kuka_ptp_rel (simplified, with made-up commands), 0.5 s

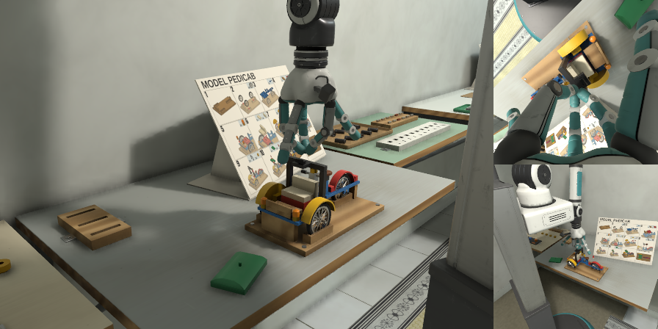R joints -24 54 138 0 -12 4, 302 109 165, 0 0 -100, 94 35 0, 1, tips 0 -6 144, 110 -36 131, 7 7 145, -7 6 145, -109 -36 133. Torso joints 976. Base. Camera -358 525 388, 87 -38 -31, -41 -91 0

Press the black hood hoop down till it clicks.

PTP_REL {A1 0.06, A2 1.33, A3 -0.78, A4 -0.01, A5 -0.55, A6 -0.37}
GRIP(0.0)
SET_thumb({thumb_x 0.0, thumb_y 6.3, thumb_z -4.0})
SET_index({index_x -3.3, index_y 1.0, index_z 2.1})
SET_middle({middle_x -4.6, middle_y -5.0, middle_z -3.5})
SET_ring({ring_x 3.4, ring_y -4.9, ring_z -4.0})
SET_little({little_x 3.6, little_y 1.9, little_z 3.6})
